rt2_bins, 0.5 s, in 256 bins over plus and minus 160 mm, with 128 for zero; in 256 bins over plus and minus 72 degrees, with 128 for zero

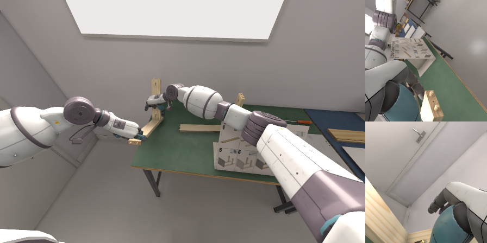R 776 215 952, 18 18 -97, 21 95 21, 68, tips 22 -1 154, 22 120 156, 9 54 93. L 492 238 1036, 35 -3 -94, 8 100 0, 34, tips 22 -21 153, 22 -95 155, 8 -56 79. Base. Head 2 46. Camera 124 3 1539, 69 3 -72, 4 -100 0

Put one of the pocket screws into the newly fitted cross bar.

0 143 127 127 116 103 129 164 129 141 120 128 115 126 128 128 128 149 127 161 128 126 128 214 128 128 128 128 128 128 128 128 128 128 128 128 128 128
